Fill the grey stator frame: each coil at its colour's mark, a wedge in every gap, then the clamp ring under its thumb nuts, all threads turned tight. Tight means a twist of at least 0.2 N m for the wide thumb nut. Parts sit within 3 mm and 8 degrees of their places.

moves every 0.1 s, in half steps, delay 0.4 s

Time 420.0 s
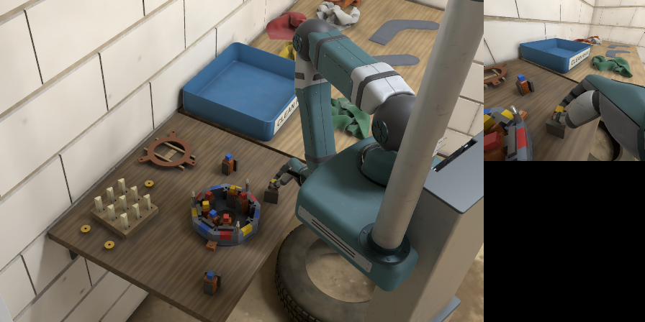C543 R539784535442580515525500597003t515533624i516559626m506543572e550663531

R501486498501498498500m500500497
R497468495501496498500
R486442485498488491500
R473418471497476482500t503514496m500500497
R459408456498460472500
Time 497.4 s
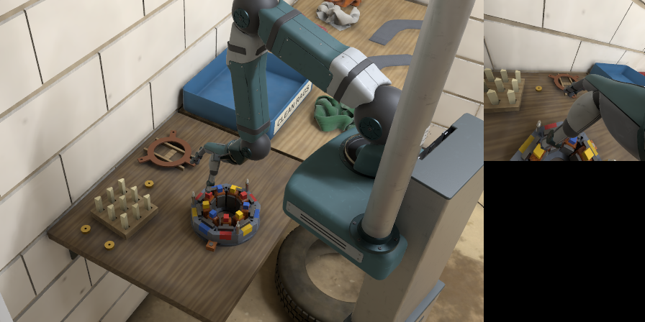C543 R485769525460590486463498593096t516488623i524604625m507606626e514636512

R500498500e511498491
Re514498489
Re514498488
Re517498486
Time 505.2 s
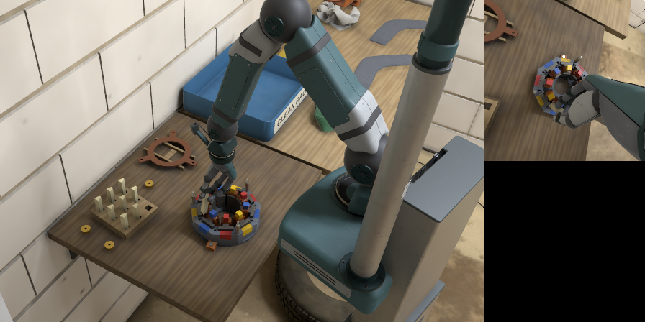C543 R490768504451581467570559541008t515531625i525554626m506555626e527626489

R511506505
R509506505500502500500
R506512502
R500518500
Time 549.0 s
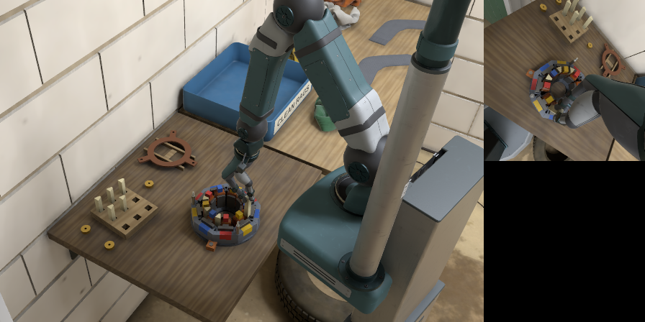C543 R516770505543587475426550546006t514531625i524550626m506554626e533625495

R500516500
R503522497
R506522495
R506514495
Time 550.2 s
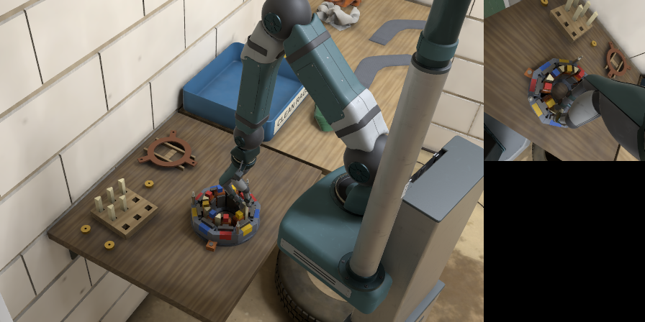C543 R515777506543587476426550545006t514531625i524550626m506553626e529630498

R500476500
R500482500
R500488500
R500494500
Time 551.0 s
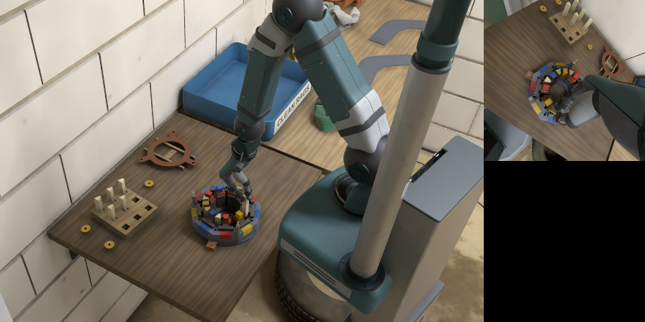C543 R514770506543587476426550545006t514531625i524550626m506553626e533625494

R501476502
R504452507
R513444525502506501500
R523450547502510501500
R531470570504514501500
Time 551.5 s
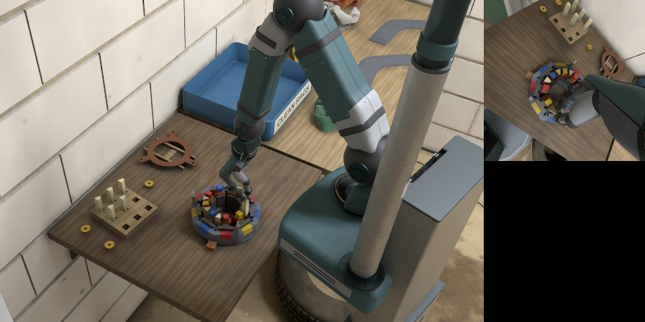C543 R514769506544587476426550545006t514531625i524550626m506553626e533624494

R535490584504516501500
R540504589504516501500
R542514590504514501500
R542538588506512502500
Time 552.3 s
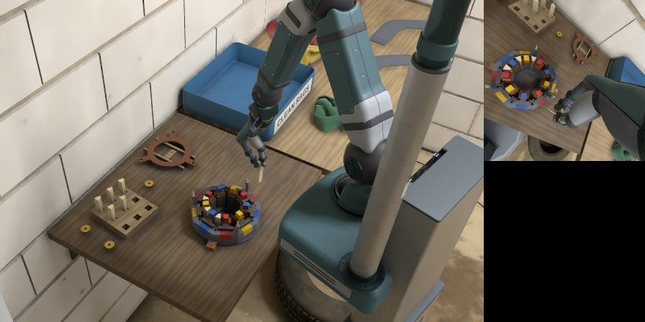C543 R525760531538588473434546559006t514531625i524550626m506553626e548619499

R505542506502500501500
R502526501
R502518501
R500510500
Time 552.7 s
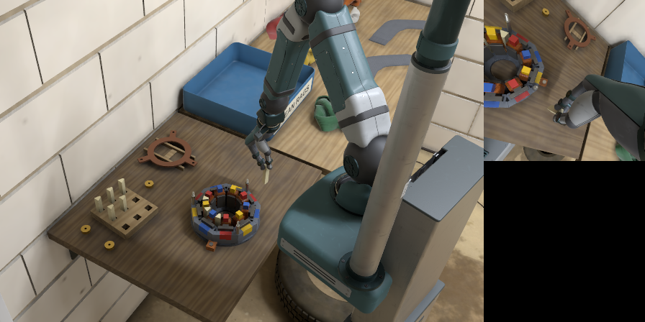C543 R530776542536589472437545563006t514531625i524550626m506553626e547631514

R500506500
R501504498
R500502500
hold
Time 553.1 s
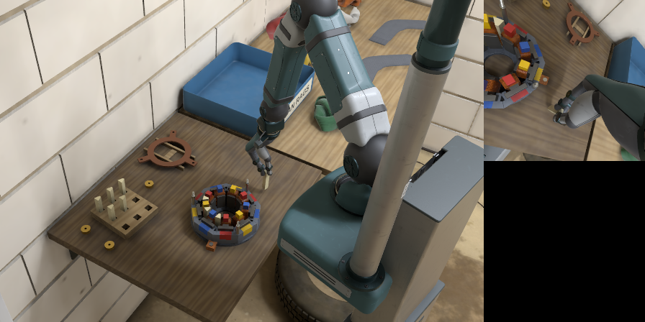C543 R531781543536589473437545563006t514531625i524550626m506553626e545637519

hold
hold
R500502500
R500506500500498500500
R500510500
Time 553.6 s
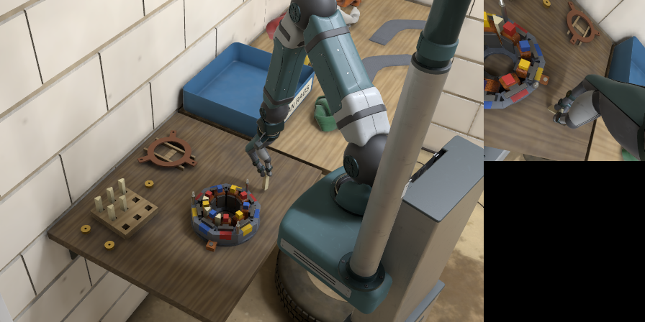C543 R531782543536589473437545563006t514531625i524550626m506553626e545637519

R500510500500496500500
R500508500
R500508500
R500506500
R500506500
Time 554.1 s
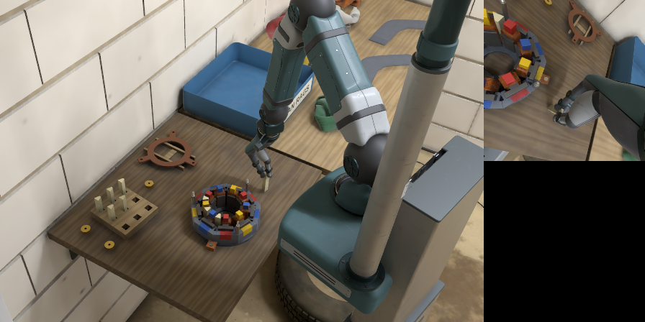C543 R531783543537589474436545563006t514531625i524550626m506553626e544638520

R500506500
hold
R501506498
Ri500503500m500499499
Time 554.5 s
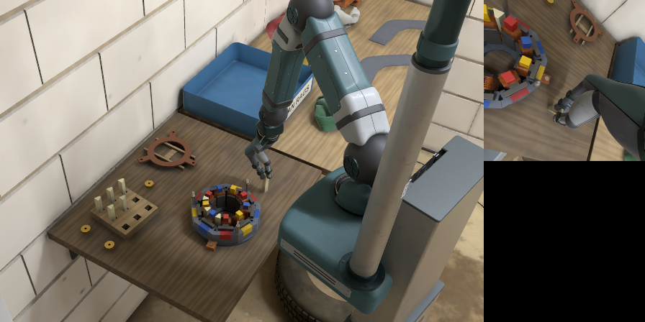C543 R531785543537589474436545562006t514531625i524550626m506553626e544640521

Rt501505499i500505501m500503500
Rt501500499i501512500m500510500
Rt501496499i502517500m500513500
Ri501515500m501514501
Ri500512499m501510501
Ri499505499m500504500
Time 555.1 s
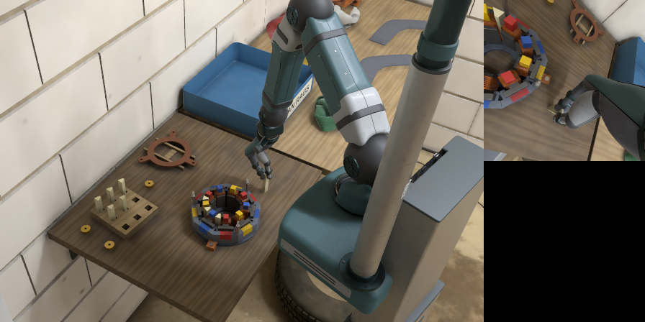C543 R531785543537589474436545562007t514530625i523550626m506553625e543640521

Ri499501499
Rm500499500
hold
hold
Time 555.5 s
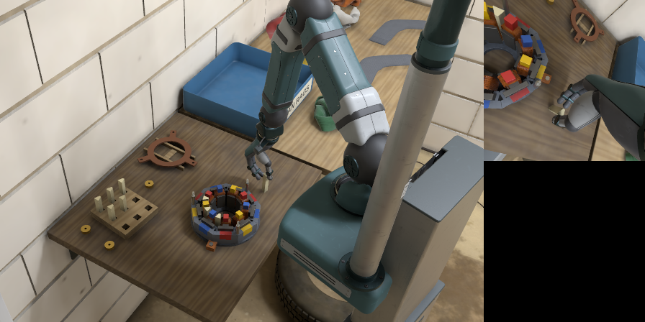C543 R531786543537589474436545562027t515526624i524568625m507569626e543640521

hold
R500492500
R500484500
R500474500
R500468500
R499472502
R500480500
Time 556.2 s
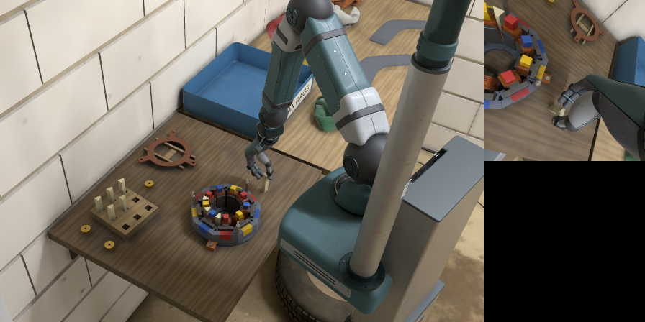C543 R531785543537589474436545562027t515526624i524568625m507568625e543640521

hold
hold
hold
R504496501480502490500t500502500i500501501m500498500
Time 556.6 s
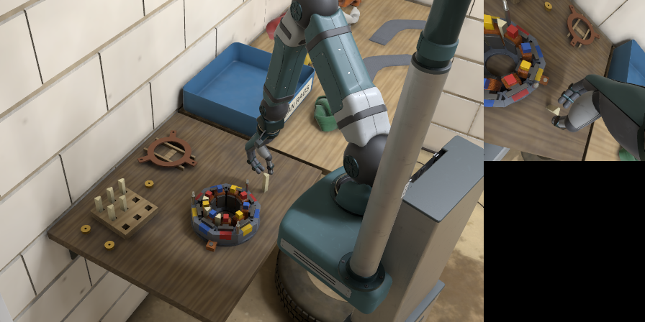C543 R531779543537589474436545562027t515526624i523568625m507568625e545635518

R504494499466504481500t500504499i500500501m500498499
R504494501473502486500t500501500
Ri500498500m499500500
Rm500501501
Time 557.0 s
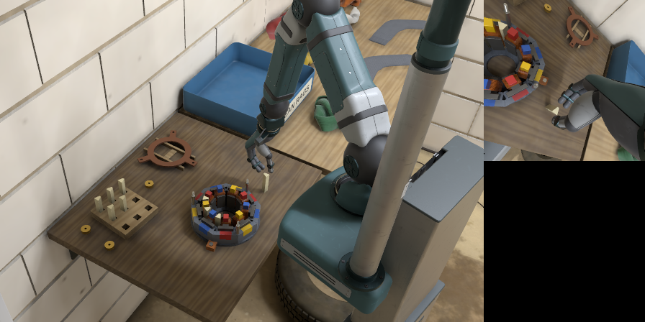C543 R530778543537589474436545562027t515526624i523568625m507568625e545634517

hold
hold
R499508502500496500500
R500516500500492500500
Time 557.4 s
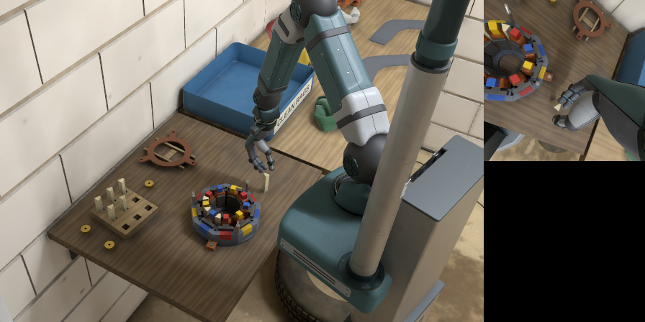C543 R532777542544580459441560554024t515528624i523568626m506566625e545637519

R500528500
R499534502
R500530500500498500500
R500520500t500504501i500494500m500494500
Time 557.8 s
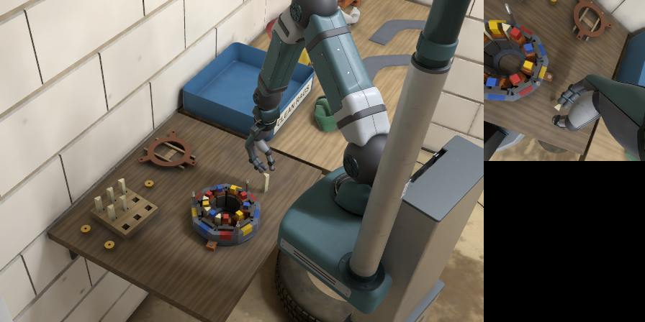C543 R532777542545580460441560553025t515527624i524567626m507567626e545637519

R498510501
R497504503t500505500i500494500m500494500
Rt500506500i500494500m500494500
Rt500506500i500494500m500494500
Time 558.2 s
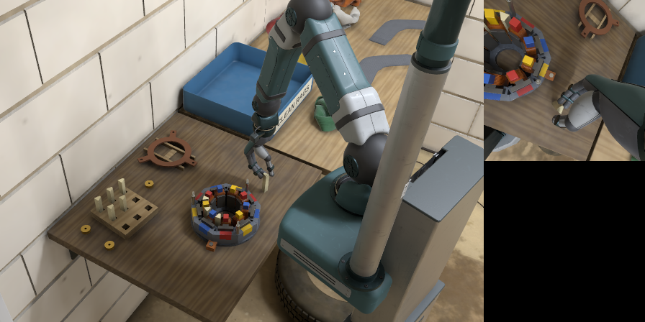C543 R532783542546580461439560552025t515527624i524567626m507567626e543642522

R500500500t500501499i500493499m500494499
Ri500492499m500493499
Rm500493499
Rt500506499i499498499m500499499
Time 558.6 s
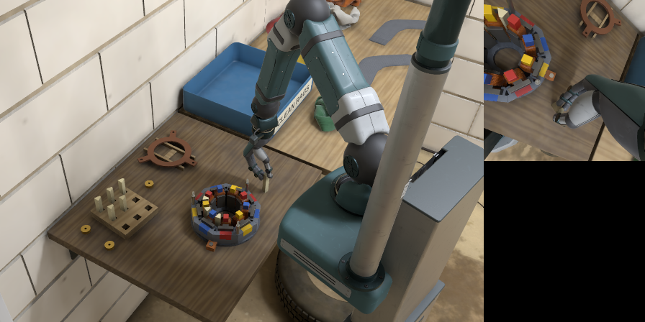C543 R531785543546580461439560551014t515531625i524560626m507560626e543643523

Rt501509499i499499499m499500499
hold
hold
R500492500
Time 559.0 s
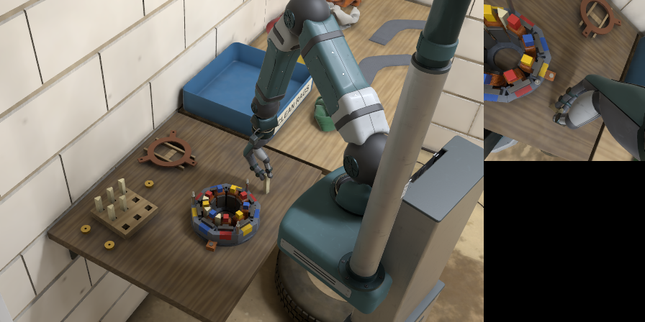C543 R531785543546580461439560551009t515530625i525554626m507554626e542643523

R500484500
R500474500
R499466498
R495462488
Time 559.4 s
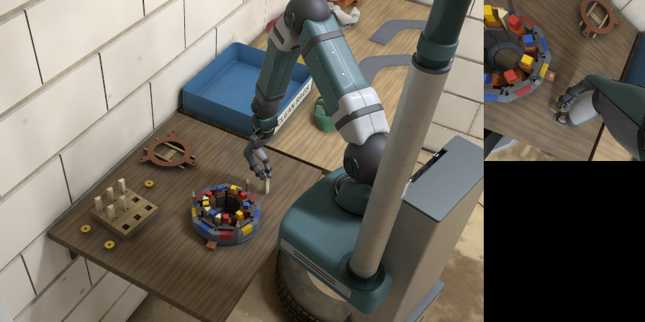C543 R531785543546580461439560551007t515533625i524555626m506555625e543643523

R489456474500498500500
R474434442500494500500
R460414411500488500500
R453418392498484499500
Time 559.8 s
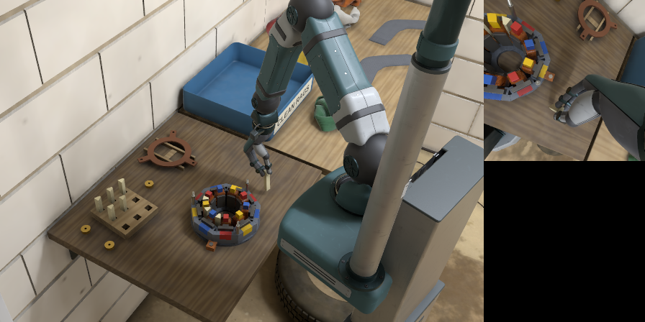C543 R531780543546580461439560551006t515534625i524556626m506556626e544639520

R453442387498484499500
R455486394498484499500
R461524409498484499500
R474534442498488499500
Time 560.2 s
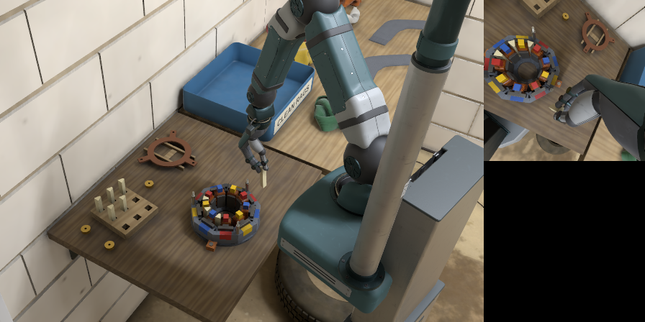C543 R526766531547580464436560549006t515534625i524556626m506556626e544627508

R487526473
R498518491500498500500
R501514498
R500512500
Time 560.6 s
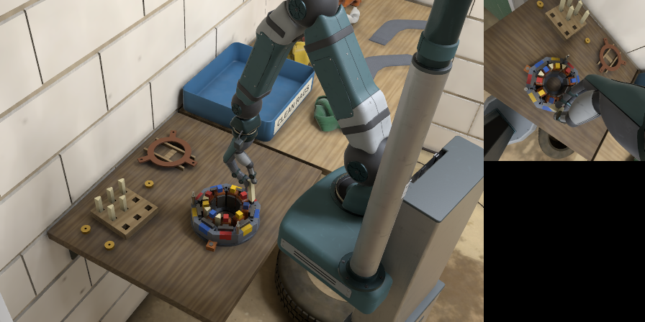C543 R517762510552580470431560540006t515534625i524556626m506556626e538621494

R498508499
R500504500
hold
hold
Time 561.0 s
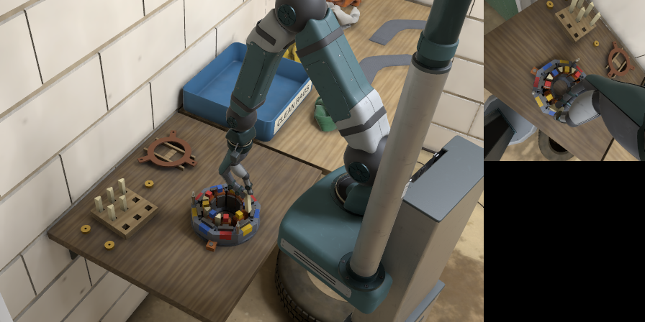C543 R516766506553580471430560538006t515534625i524556626m506556626e534624494

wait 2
R503500497505498506500
R507500492507496511500
R509500490509496511500
R509500490509496511500
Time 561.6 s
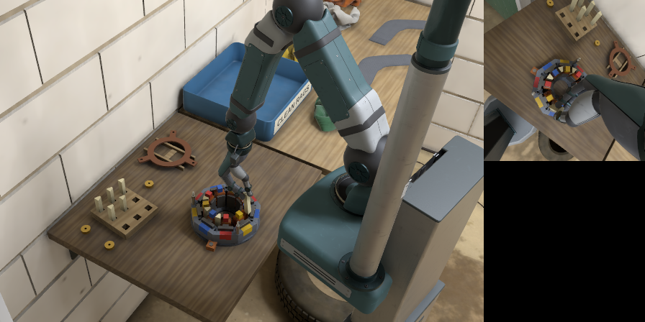C543 R515767506553580471430560538006t515534625i524556626m506556626e533625495

R506506495
R501512498
R498516501
R495514503
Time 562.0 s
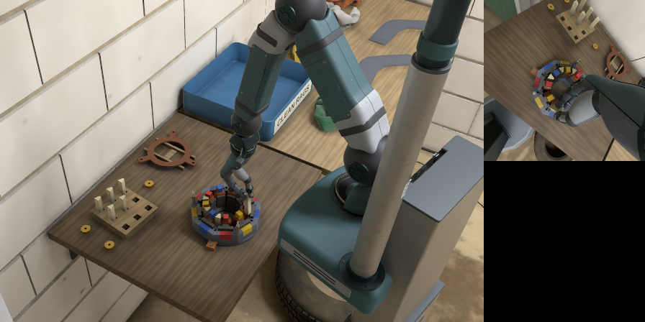C543 R516767505549584476426554539006t515534625i524556626m506556626e535623493

R493510504
R490508505500498500500
R490508505
R490508505
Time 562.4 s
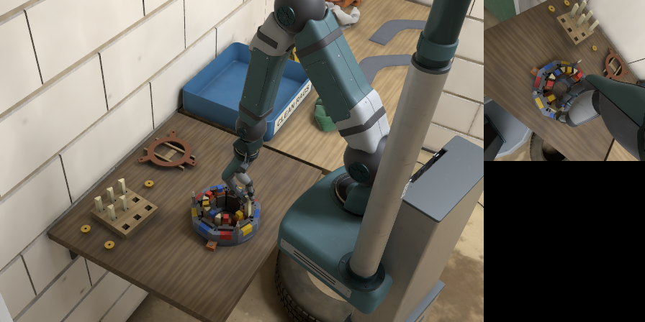C543 R517770505547586478424551540006t515534625i524556626m506556626e534624494

R495510503
R500516500
R504522499
R507522498
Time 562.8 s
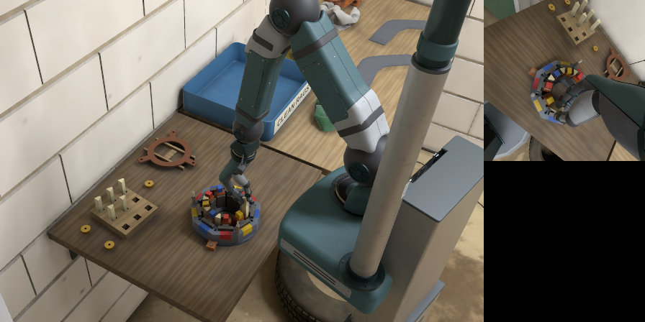C543 R515772506547586479424551539006t515535625i524556626m506556626e532626495

R505514497
hold
hold
R500500500
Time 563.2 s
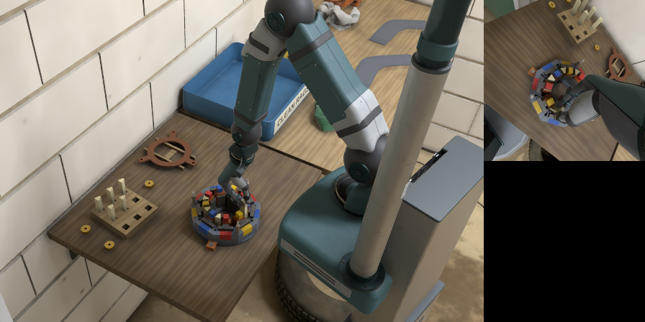C543 R515775506547586479424552539006t515535625i524556626m506556626e529629497

hold
Rt500501499i499500499m501501499
R500502500t500496500i500507500m501507500
Rt500493500i500510500m500510500
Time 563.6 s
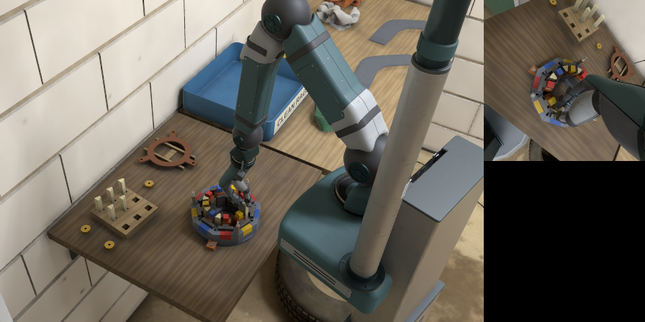C543 R515777505547586479424551539006t515535625i524556626m506556626e528630498

Rt500493500i500510500m500510500
Ri500508500m500508500
Ri499508500m500505500
hold
R499500502i500507500m500501500
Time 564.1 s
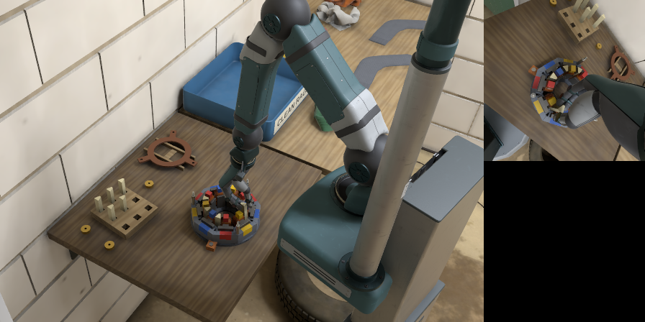C543 R515777505547586479424551539017t515530625i524562625m506563625e528631498

R497500503i500505501m500498500
R494498505i501498500
R495498503
R498498501
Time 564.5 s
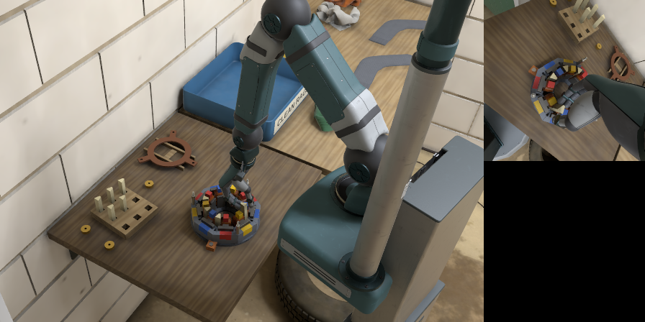C543 R515777505547586479424551539026t515527624i523568625m506569625e528630498

Ri500498500
hold
R498496501500502500500
R478474504499512502500
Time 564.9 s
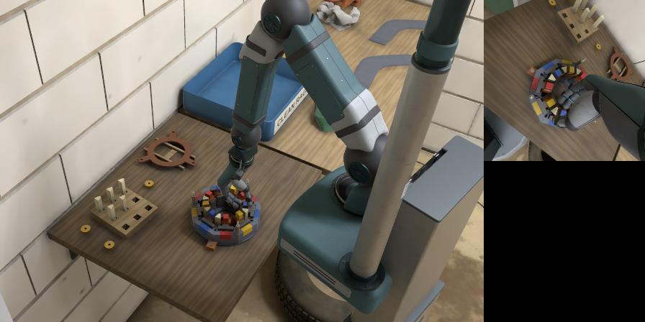C543 R514777506547586479424551539025t515527624i524568625m506567625e528630498

R452456506498528501500
R417464512494550500500
R386484518492568500500
R371498519490578499500
R367500518492582500500
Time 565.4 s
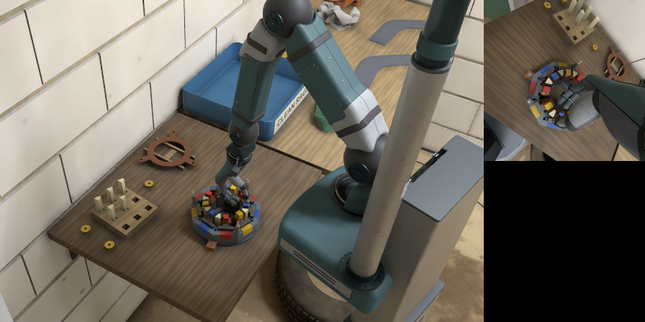C543 R511773507545586476426551544025t515527624i524567625m506567625e529629497

R370500515494584500500
R370502515494584500500
R369502513494584498500
R369502513494584498500
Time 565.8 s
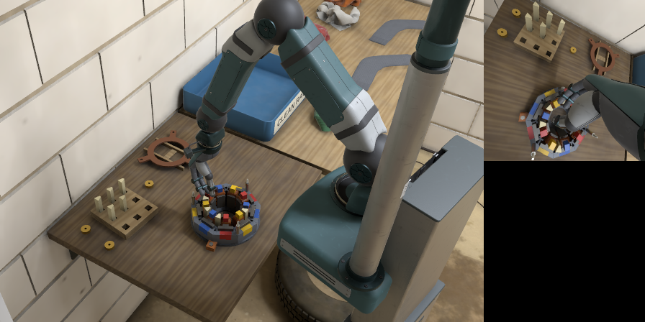C543 R487770509527583452455555570025t515527624i524566625m506567625e525631494

R371508511496584499500
R378518509499580498500
R404526507499562498500
R436530506500542500500
